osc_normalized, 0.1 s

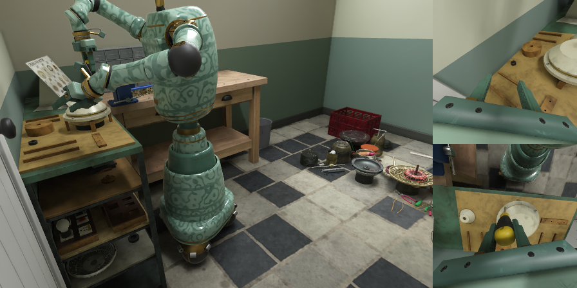R 392 -125 1074, -3 -1 -100, -37 93 0, 32. L 525 192 994, 71 -53 -47, -71 -58 -41, 56. Base. Camera 487 1223 1237, -42 -80 -42, -87 49 -5

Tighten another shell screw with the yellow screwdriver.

[-0.002, 0.001, 0.000, 0.000, 0.002, 0.341, 1.00, 0.000, 0.000, 0.000, 0.000, 0.000, 0.000, -0.01, 0.000, 0.000, 0.000]
